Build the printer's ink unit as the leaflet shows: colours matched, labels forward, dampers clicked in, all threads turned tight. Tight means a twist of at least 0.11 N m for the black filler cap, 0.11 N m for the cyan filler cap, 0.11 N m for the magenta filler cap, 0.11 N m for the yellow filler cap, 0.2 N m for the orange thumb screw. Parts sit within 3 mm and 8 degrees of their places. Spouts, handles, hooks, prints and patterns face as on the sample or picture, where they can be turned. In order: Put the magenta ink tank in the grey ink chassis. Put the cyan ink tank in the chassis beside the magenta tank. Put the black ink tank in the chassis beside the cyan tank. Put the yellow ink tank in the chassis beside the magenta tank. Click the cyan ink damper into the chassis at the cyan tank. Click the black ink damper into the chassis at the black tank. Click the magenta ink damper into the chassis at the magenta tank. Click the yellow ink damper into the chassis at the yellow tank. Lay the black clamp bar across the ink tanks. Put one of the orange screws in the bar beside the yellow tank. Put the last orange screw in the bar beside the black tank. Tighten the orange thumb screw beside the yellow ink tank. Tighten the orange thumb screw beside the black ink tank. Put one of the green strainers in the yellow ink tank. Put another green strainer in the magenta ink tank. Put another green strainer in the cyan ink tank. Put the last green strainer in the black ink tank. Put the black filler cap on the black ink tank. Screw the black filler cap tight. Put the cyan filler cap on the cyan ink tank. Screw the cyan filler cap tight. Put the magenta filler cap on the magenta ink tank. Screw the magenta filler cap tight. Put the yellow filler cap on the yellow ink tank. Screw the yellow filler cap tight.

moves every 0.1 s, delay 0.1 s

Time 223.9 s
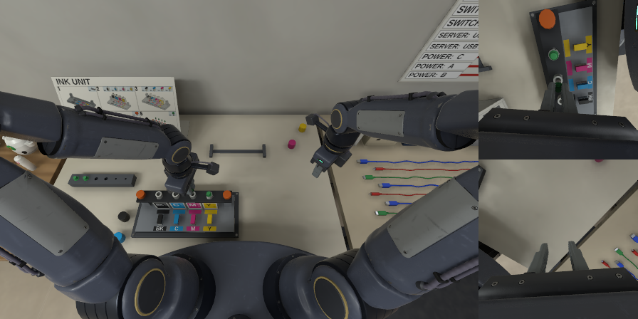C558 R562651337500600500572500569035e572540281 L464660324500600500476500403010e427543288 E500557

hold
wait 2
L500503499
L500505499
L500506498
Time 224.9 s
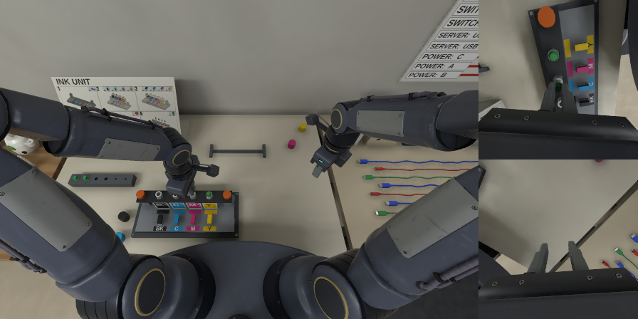C558 R562651337500600500572500569035e572540281 L463663324500600500476500403010e427544291 E500557

L500507499
L500507499
L500507499
L500506499501500500512
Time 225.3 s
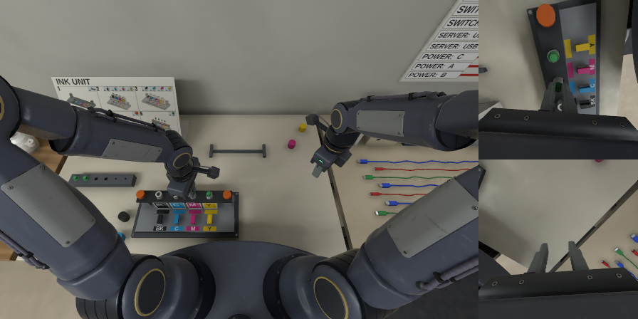C558 R562651337500600500572500569035e572540281 L464666324500600500475500403010e428545293 E500557

hold
hold
hold
hold
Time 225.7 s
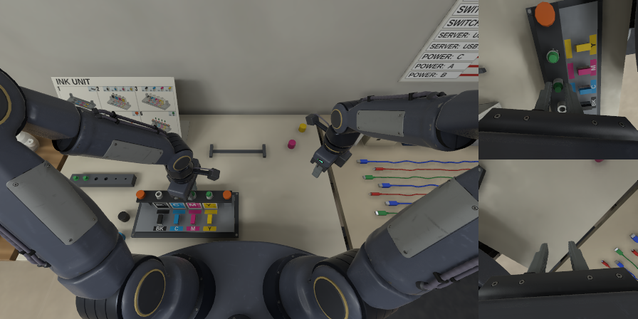C558 R562651337500600500572500569035e572540281 L464667324500600501476501403022e429545294 E500557

hold
L500492499
L496484500
L480481504500497499500
L463485507500494500500
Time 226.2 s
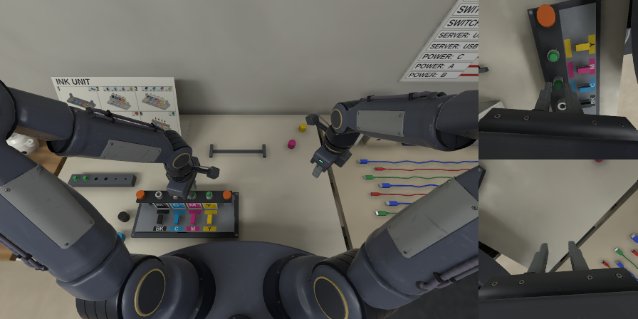C558 R562651337500600500572500569035e572540281 L462662324500600501476501403022e425543288 E500557

L450492510500492500500
L446500511500492500500
L445505511499492500500
L445507512500493500500
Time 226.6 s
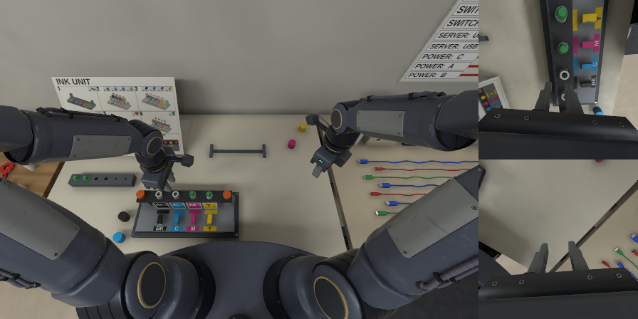C558 R562651337500600500572500569035e573540281 L442659329500600501486501401022e419543281 E500557

L445508512500493500500
L445509511500492501500
L445510511500492501500
L447511511500492501500
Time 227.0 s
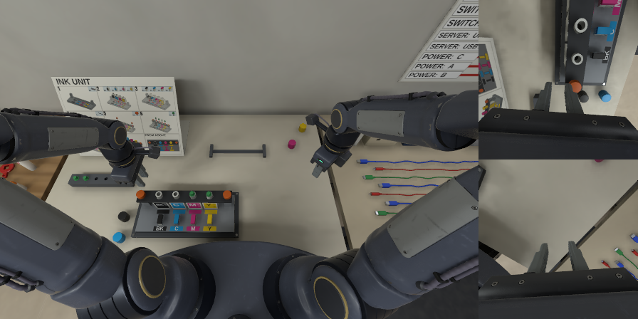C558 R562651337500600500572500569035e573540281 L419663334500600500498500400022e414546282 E500557

L447512511500492500500
L447512511500492500500
L446512511501493501500
L448512511501493501500
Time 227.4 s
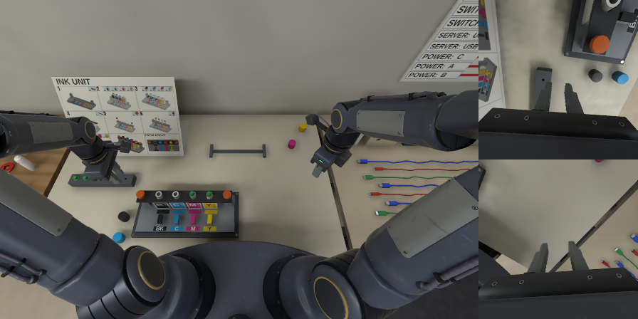C558 R562651337500600500572500569035e573540281 L397667339501600500509500400022e407552287 E500557

L446514511500492501500
L447515511500492500500
L449515511500493500500
L453514510501493501500
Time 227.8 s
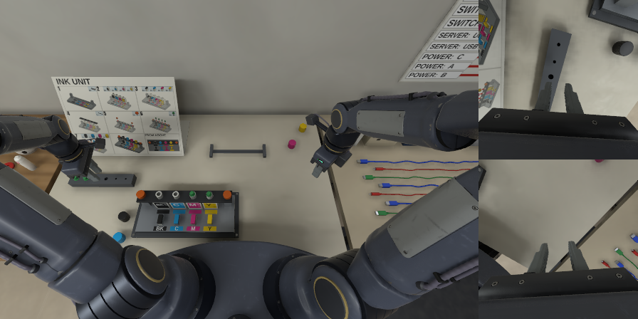C558 R562651337500600500572500569035e573540281 L375673343501600500520500402022e399563293 E500557

L464513507501494501500
L475511504500496501500
L488506502
L497502500
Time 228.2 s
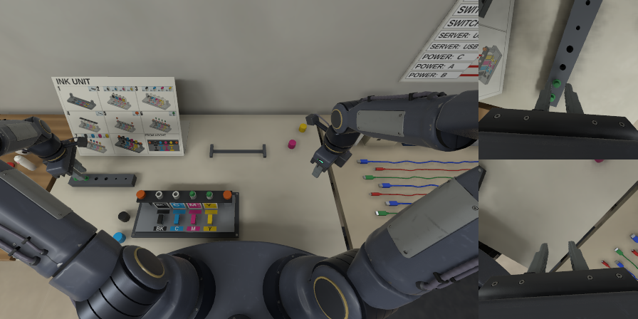C558 R562651337500600500572500569035e573540281 L361678346500600500526500404022e394570296 E500557

hold
hold
hold
hold
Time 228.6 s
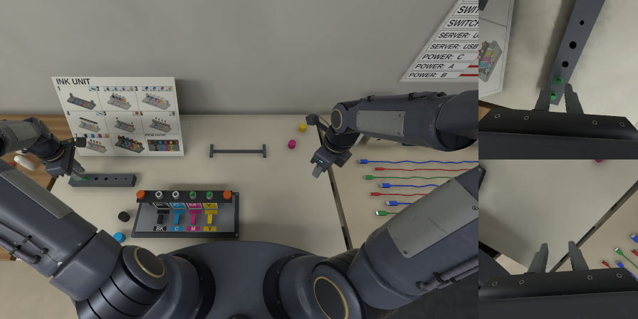C558 R562651337500600500572500569035e573540281 L361678346500600500526500404022e394570296 E500557

hold
L502500499
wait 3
L501505499
L501511499
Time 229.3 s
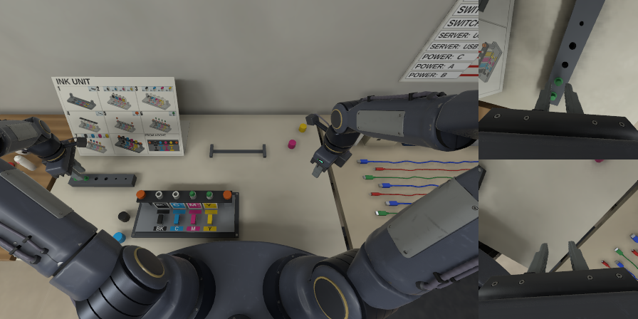C558 R562651337500600500572500569035e573540281 L361678346500600500526500404022e394570296 E500557

L501514499
L501513499
L501508499
hold
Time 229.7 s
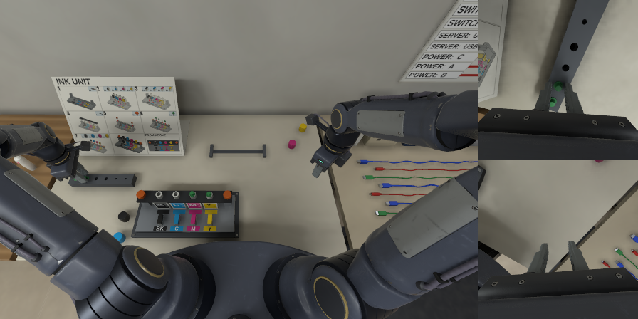C558 R562651337500600500572500569035e573540281 L361683346500600500526500404022e393572298 E500557

hold
L501500499500500500478
hold
hold
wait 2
